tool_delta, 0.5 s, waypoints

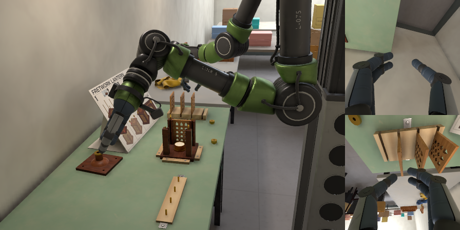R 86 508 1594, 9 91 40, -98 0 22, 22, tips 0 -20 145, 12 19 146, -12 19 147. L -161 337 674, -49 87 -6, -3 -9 -100, 40, tips 0 29 145, 12 -28 146, -12 -28 146. Base. Camera 1441, -1 38 93, 100 3 0

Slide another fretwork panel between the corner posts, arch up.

R520498540500500500501t500500500i500500500m500500500 L500499500500500500501t500500500i500500500m500500500 B500500500
